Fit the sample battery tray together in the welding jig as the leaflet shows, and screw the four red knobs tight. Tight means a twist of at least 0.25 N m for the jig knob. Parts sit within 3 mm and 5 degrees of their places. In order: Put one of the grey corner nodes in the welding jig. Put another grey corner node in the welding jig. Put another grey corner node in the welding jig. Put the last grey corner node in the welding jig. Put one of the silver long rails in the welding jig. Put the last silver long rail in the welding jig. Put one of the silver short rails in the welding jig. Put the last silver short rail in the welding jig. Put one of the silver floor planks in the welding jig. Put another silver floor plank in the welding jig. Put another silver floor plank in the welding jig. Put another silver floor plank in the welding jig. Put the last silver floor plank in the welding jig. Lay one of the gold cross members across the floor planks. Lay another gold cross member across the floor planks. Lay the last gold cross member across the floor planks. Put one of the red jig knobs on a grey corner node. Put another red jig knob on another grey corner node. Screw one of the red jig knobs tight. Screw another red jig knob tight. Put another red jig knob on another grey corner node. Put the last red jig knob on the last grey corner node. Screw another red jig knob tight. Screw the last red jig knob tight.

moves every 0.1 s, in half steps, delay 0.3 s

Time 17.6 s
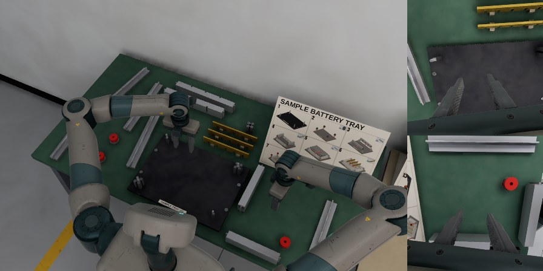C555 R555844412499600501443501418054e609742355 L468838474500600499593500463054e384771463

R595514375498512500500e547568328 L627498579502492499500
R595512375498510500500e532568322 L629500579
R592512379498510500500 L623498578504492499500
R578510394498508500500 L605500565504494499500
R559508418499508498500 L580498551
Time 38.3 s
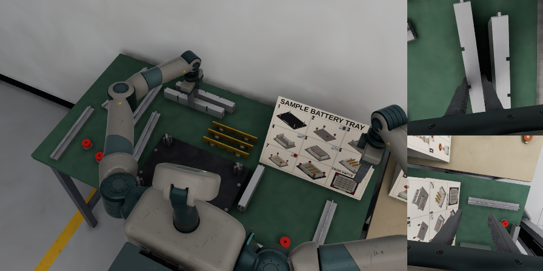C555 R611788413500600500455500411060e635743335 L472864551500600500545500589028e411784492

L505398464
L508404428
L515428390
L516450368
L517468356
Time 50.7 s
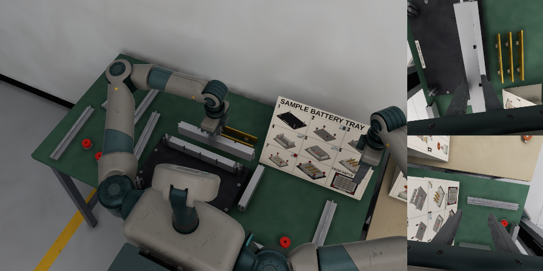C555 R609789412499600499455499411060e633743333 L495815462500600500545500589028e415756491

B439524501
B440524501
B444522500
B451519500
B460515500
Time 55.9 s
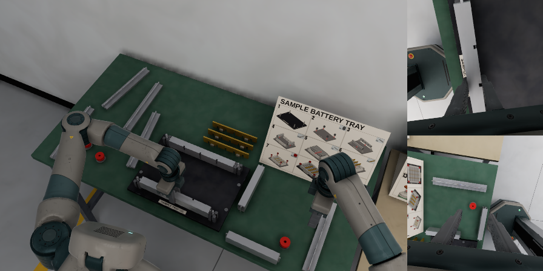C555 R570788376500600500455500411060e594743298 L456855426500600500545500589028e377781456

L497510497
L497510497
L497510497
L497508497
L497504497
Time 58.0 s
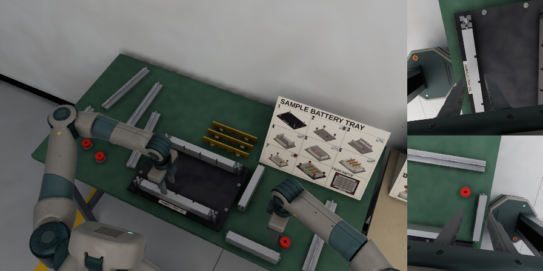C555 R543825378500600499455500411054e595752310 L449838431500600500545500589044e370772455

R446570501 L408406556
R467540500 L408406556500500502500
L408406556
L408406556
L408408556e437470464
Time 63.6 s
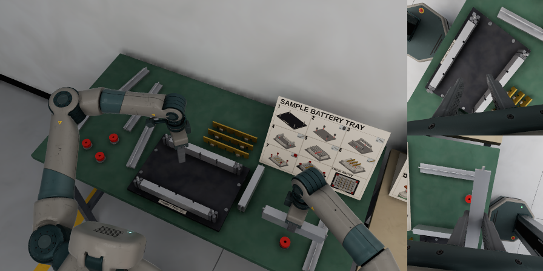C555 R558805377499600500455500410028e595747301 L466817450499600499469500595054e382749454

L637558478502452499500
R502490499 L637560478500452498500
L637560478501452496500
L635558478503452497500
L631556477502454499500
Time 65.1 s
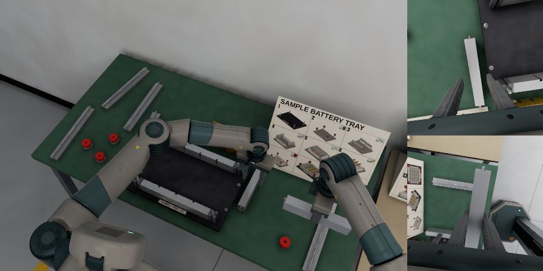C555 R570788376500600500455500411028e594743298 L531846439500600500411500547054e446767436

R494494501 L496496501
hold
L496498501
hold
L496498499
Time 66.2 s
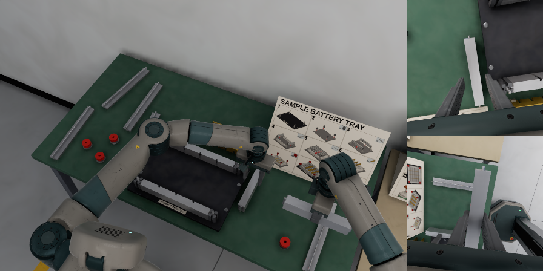C555 R570788376500600500455500411028e594743298 L531847440500600500411500547043e446767436

L496562499
L497548497
L496532499
L496520499
hold
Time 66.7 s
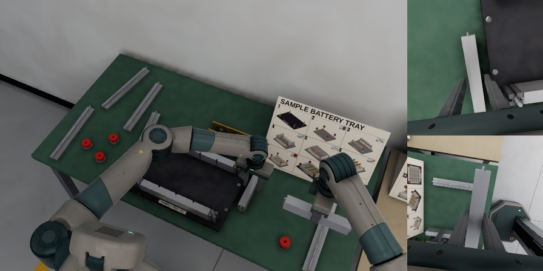C555 R570788376500600500455500411028e594743298 L531860440500600500411500547043e447775435

hold
hold
L496498499500500500475
hold
hold
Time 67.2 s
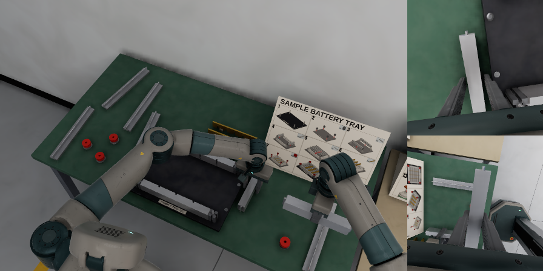C555 R570788376500600500455500411028e594743298 L531864440500600500412500547043e447778435

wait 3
R497496497 L499480498
R496498499500498500500 L498460500
R485504509500492500500 L498428500
R470512519500482500500 L496404501
R449526539500468500500 L486380507500502500500
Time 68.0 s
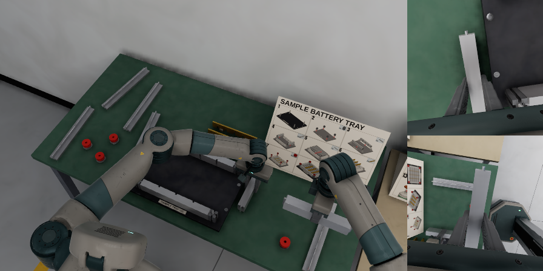C555 R570788376500600500455500411028e594743298 L531863440500600500412500547028e447778435

R433540554500456500500 L473368518500504500500
R415552570500444500500e490502590 L448378543500506500500
R399562582502436500500e484506605 L423400563500510500500
R392566589502430500500e477508620 L398432578498512500500
R389570592502428500500e471518627 L381456580498512500500
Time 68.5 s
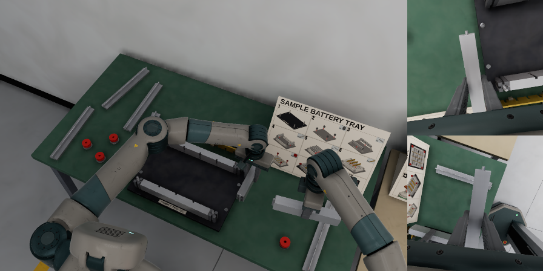C555 R563794383500600499474499404028e593743305 L529841442500600500412500548028e445766437

R389570592502426500500e464522629 L370474569
R391570590502426500500e455526631 L359486552
R391568590502426500500e446532633 L354496532
R391568590502426500500e441538630 L351502521500498502500
R389570592502426500500e433542628 L349508512500496502500
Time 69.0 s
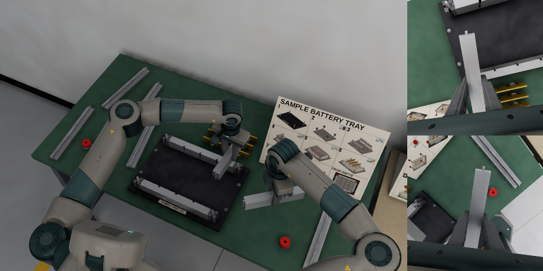C555 R541810403500600500525500403028e588745329 L507830457500600500416500554028e424757447

R391572592502428500500e426546624 L348510508500494502500
R394576589502428500500e419548618 L348510508500492500500
R401580583502434500500 L347510510500492500500
R425582562502448500500 L350508516498492501500
R453580540502468500500 L350508523498492501500e368506486
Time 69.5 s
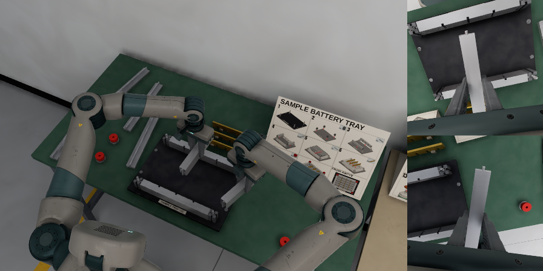C555 R518825423500600499572500430028e576752357 L475831462500600500415500552028e393757455

R479570518502484499500 L355510528500492502500
R495554505 L365516530500492502500
R500532498 L397534524
L432552516500496502500
L469558507
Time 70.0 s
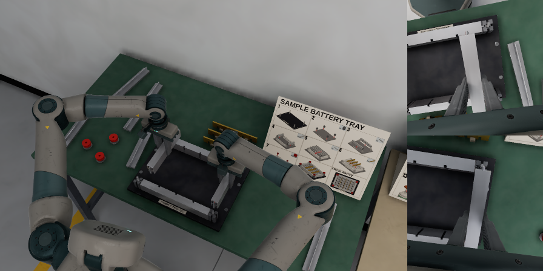C555 R505843434500600500589500455028e564763373 L444834467501600500412501547028e362758453

L489548501
L499528498
L501510496
hold
hold
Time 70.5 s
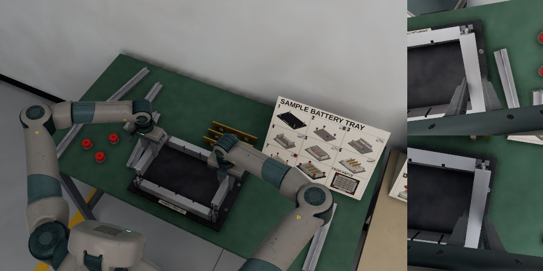C555 R505846434500600500589500455028e564766373 L432845471500600500411500545028e350764451

hold
R500496498
hold
L503494497
R503496497 L503494495
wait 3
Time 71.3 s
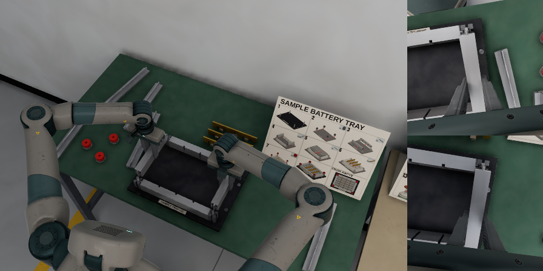C555 R505846434500600500589500455028e564766373 L432846471500600500411500545028e350765451

hold
R499496496498500501500 L500498498498500500500
R499500496495500503500 L501500496496500501500
R499504496 L501504496495500503500
R500508498 L501508496
R500508498 L501508496
R502506500 L500506500
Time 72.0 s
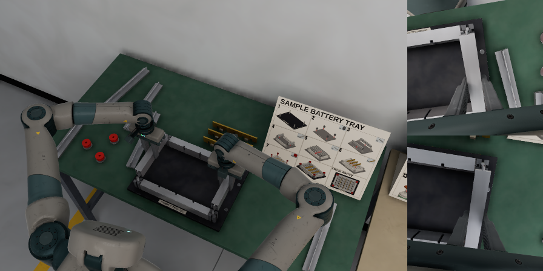C555 R505846433500600499589500455028e564766373 L432846470500600499411500545028e351765451

R502502500 L502502500
R502502500504500499500 L502502500502502499500
R502504499 L502502499505500497500
R501506496504500499500 L501504496
R501508496502500499500 L499506496
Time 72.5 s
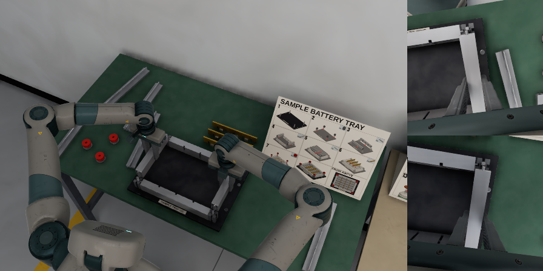C555 R505848434499600498589500455028e564768374 L432848471499600497411500545028e352766452

R501508496 L499510496
R501510496 L501510496
R501510496 L501510496
R501510496 L501508496
R500510498 L501510496
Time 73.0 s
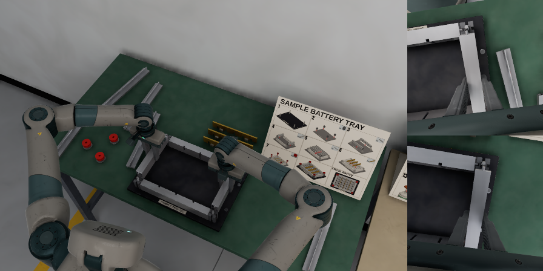C555 R506851434500600500589500455028e564769373 L432851471500600499411500545028e351767451

R500510498 L500510498
R500510498 L500510498e506500501
R501510496e497506503 L500508498
R501510496 L500508498e505506503
R501508496e497492503 L499508496e506508501
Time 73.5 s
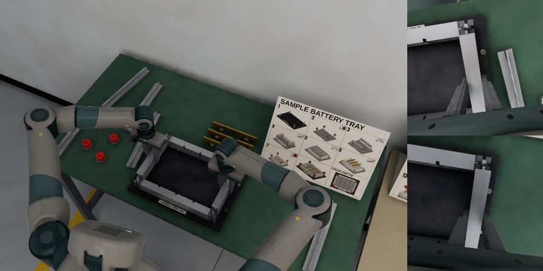C555 R506854434500600500589500455028e564770373 L432854470500600499411500545028e351769451

R501512496 L499512496
R501512496e498518501 L499512498
R500508498 L500508498
R501510496 L500508498
R501510496 L501508496
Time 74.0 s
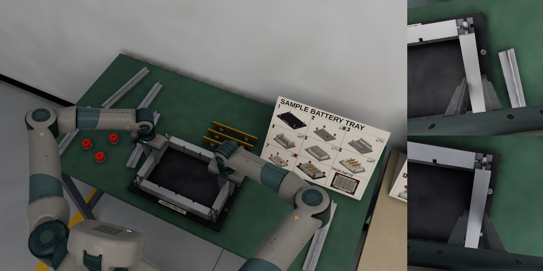C555 R506857434500600500589500455028e563771374 L432857470500600500411500545028e352770452

L501506496
hold
hold
L500498498
hold
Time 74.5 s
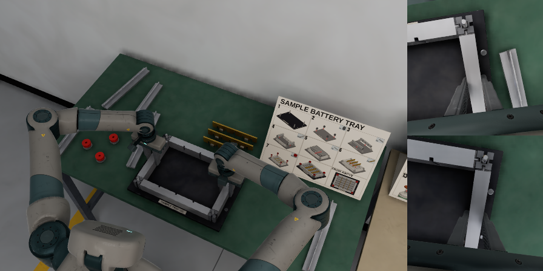C555 R506860434500600500589500455028e563774374 L432860471500600500411500545028e352771452

R500500498500500500516 L500500498500500500516
R500498498 L501498496
R500494498 L501494496
R500486498 L501486496
R500478498 L500476498
R500456498 L500456498
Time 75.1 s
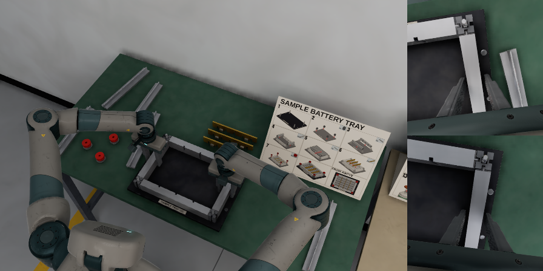C555 R506860434500600500589500455044e563774374 L432860471500600500411500545044e352771452

R503434495 L499432496
R533426475 L485400492
R570432451 L470376488
R605456427 L452366484e450440477
R622476417 L439366479e443442472
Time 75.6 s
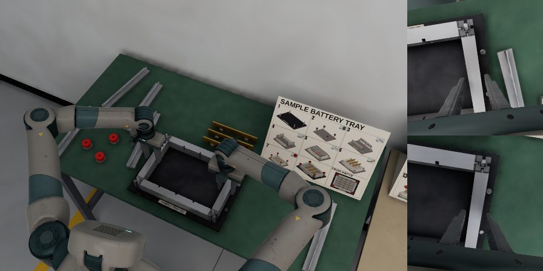C555 R506852434500600500589500455044e564770373 L432852470500600500411500545044e351769451

R627494412 L433368477e438444466
R628500414500500500508 L427370478500500502516e439454464
R628502414 L427370478e443456463
R628500414 L427368478e448456462
R627500412 L427368478
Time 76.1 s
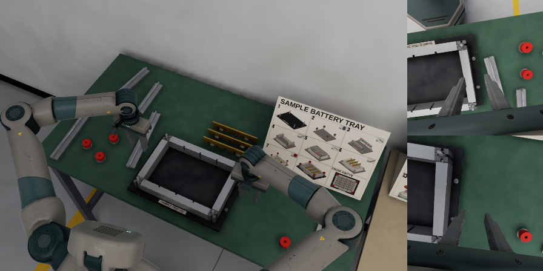C555 R528845418500600501589500455044e579765355 L421824467500600501411500545044e340757446

R627500412498500500500 L427370478
R627502412e536502379 L437388480
R626502414 L450412486
R628500414 L469448490
R626500416 L485474494
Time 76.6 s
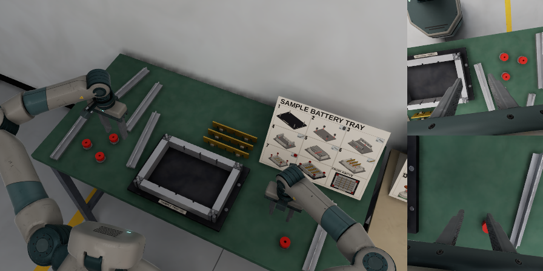C555 R555845400500600501589501455052e593766327 L406797463500600501411500545060e327748438

R609500426 L495492497
R585500441 L499496498500500500500
R550500463
L498500500
R505498495
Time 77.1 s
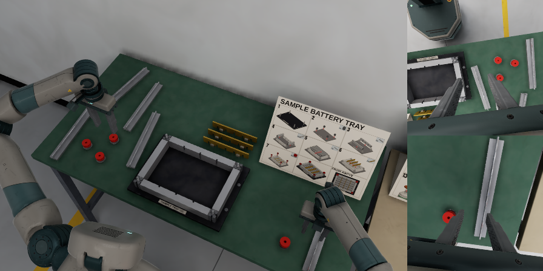C555 R581846383499600501589501455052e597768301 L401788462500600500411500545060e324745434

hold
hold
hold
hold
hold
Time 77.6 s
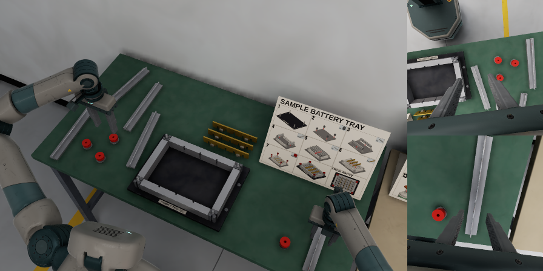C555 R586846380500600500589500455052e597768296 L401788462500600500411500545060e324745434

R496498499 L496498499
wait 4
R509508521500500500478e499498529
R520520544e498500551
R528544561e496506565
R529564559
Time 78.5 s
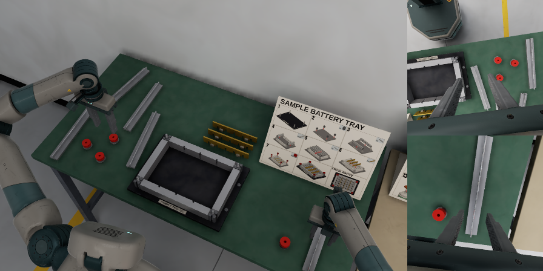C555 R586846380500600500589500455052e597768296 L400788462500600500411500545060e323745434

R520574542
R511570521
R503556505 L499498496
R500540498
hold
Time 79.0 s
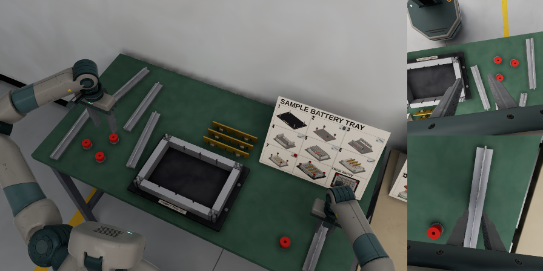C555 R591855390499600499589500455030e597770307 L400788462500600500411500545060e323745434

R500508500
hold
R499500498500500500470
R499498498
hold
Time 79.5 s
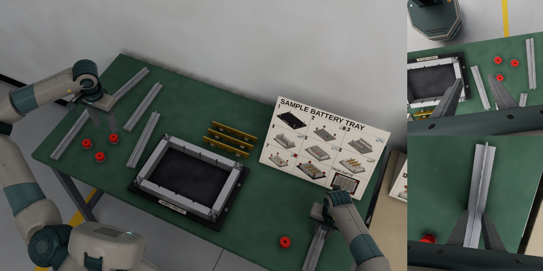C555 R591864391500600500589500455030e597774309 L400788462500600500411500545060e323745434

hold
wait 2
R499480498
R499460498
R498430500
R494408501500502500500
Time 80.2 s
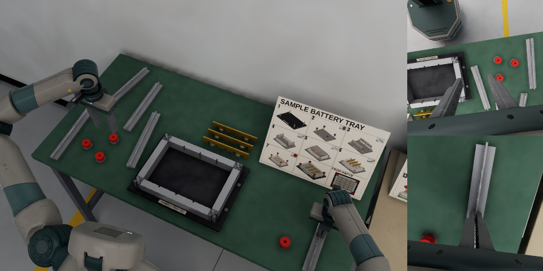C555 R591864391500600500589500455004e597774309 L400788462500600500411500545060e323745434

R471392509500510500500
R440394518500520500500e496458524
R404416530500532500500e491458545
R377442538500540500500
R362468540500546500500
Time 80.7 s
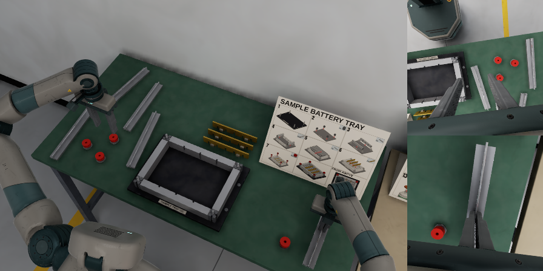C555 R589848392500600500588500452004e597769307 L400788462500600500411500545060e323745434

R357476543500548500500
R356484543500548502500
R356488543500548502500e466484605
R353490544500548502500
R355488544501548502500
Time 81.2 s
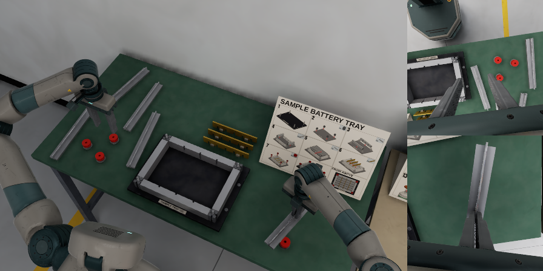C555 R563838401501600500569499427004e594763320 L400788462500600500411500545060e324746434

R355488544502548500500
R356488543502548500500e440486611
R356488543502550500500e428484614
R356488543501550502500e424482609
R357488543501550502500
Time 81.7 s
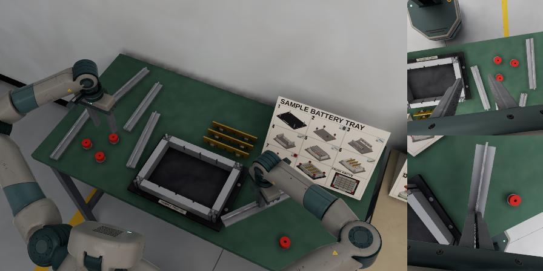C555 R532836411501600500539500408004e586759342 L400788462500600500411500545060e323745434

R357486543500548502500
R357486543500548500500
R357488543502548500500
R357490543502548500500e389490590
R357492543502548500500e385490583
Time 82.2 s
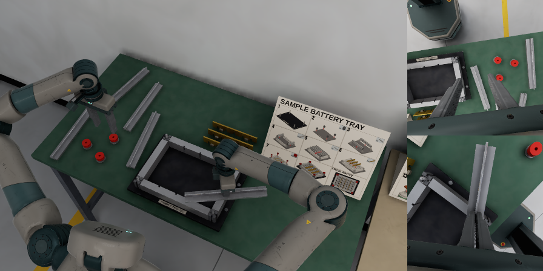C555 R501834421500600499503499400004e569756366 L400788462500600500411500545060e323745434

R360504542502548500500e380498577
R367520539502546500500e382514570
R398544530501536502500e409530552
R434558519501522502500
R471562507
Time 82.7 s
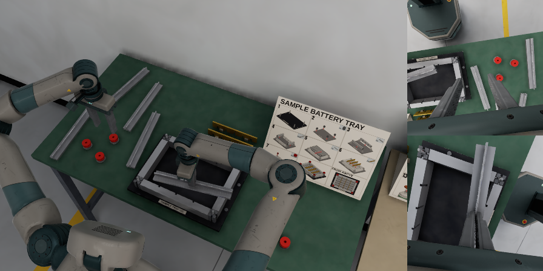C555 R471834431501600499468500405004e545753386 L400788462500600500411500545060e323745434

R492552500502504500500
R500530498
hold
R500500498
hold
